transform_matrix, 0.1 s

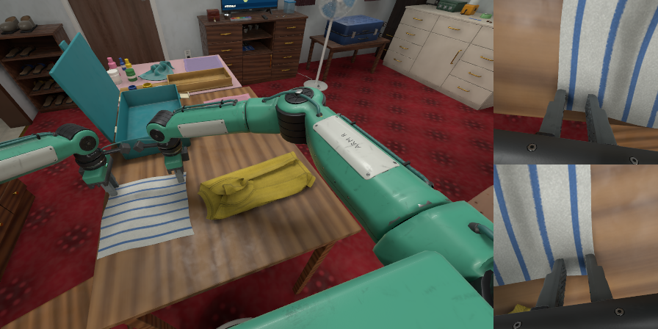R 664 48 13, 1 0 -100, 100 -2 1, 24. L 673 263 13, 0 0 -100, -100 3 0, 24. Base. Head -18 46. Camera 132 -23 570, 66 -21 -72, -31 -95 0
right matrix: 0.022 1.000 0.007 0.664 1.000 -0.022 0.005 0.048 0.005 0.007 -1.000 0.013; gripper: 0.024
left matrix: -0.031 -1.000 0.000 0.673 -1.000 0.031 -0.002 0.263 0.002 0.000 -1.000 0.013; gripper: 0.024
base: 0.000 0.000 0.000
head: -0.310 0.797

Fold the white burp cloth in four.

right matrix: 0.022 1.000 0.007 0.664 1.000 -0.022 0.005 0.048 0.005 0.007 -1.000 0.011; gripper: 0.021
left matrix: -0.031 -0.999 -0.009 0.672 -1.000 0.031 0.000 0.263 0.001 0.009 -1.000 0.010; gripper: 0.021
